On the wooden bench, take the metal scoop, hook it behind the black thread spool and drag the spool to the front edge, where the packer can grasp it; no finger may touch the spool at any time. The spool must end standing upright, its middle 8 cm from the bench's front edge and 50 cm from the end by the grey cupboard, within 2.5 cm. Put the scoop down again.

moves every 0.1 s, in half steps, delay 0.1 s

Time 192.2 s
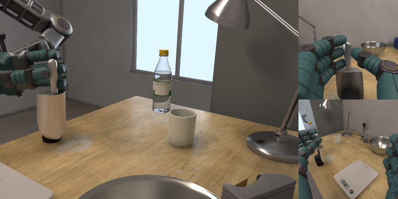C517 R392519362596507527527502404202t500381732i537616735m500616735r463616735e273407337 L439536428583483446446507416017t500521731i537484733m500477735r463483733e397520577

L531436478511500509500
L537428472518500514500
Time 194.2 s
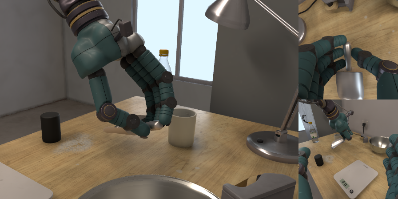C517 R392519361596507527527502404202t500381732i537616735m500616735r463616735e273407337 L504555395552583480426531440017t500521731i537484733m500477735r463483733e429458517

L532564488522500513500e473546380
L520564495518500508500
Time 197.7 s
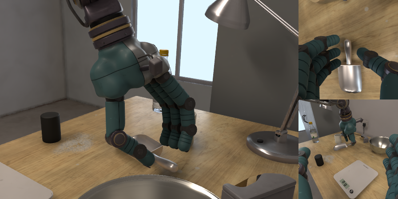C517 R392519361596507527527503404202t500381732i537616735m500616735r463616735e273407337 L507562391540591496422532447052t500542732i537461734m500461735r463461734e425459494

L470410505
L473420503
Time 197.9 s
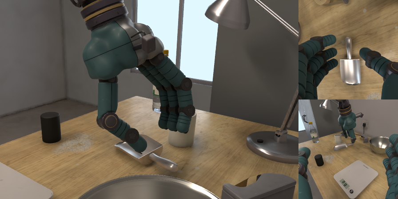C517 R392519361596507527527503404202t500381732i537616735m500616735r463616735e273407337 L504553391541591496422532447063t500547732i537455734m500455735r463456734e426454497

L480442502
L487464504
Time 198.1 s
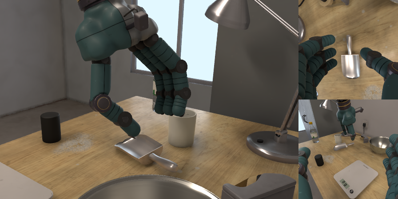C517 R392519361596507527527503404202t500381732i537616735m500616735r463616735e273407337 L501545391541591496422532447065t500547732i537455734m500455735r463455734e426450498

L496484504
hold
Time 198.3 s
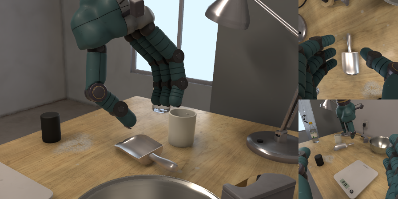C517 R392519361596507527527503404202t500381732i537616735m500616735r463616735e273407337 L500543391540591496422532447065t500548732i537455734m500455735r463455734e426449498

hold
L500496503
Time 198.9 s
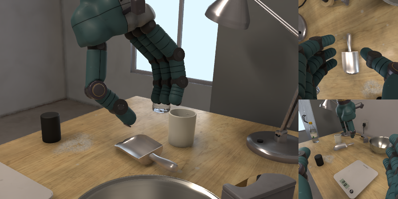C517 R392519361596507527527503404202t500381732i537616735m500616735r463616735e273407337 L500543391539592497422532447065t500548732i537455734m500455735r463455734e426448497

hold
hold
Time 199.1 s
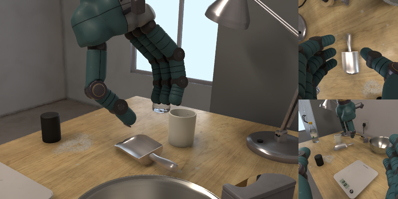C517 R392519361596507527527503404202t500381732i537616735m500616735r463616735e273407337 L500543391539592497422532447065t500548732i537455734m500455735r463455734e426449497

hold
hold
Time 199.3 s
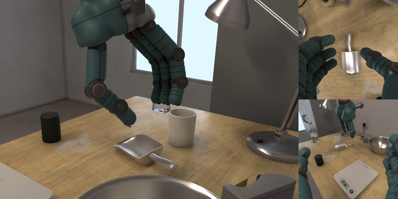C517 R392519361596507527527503404202t500381732i537616735m500616735r463616735e273407337 L500543391539592497422532447065t500548732i537455734m500455735r463455734e426449497

hold
hold
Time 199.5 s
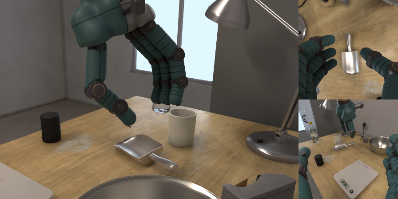C517 R392519361596507527527503404202t500381732i537616735m500616735r463616735e273407337 L500543391539592497422532447065t500548732i537455734m500455735r463455734e426449497

done
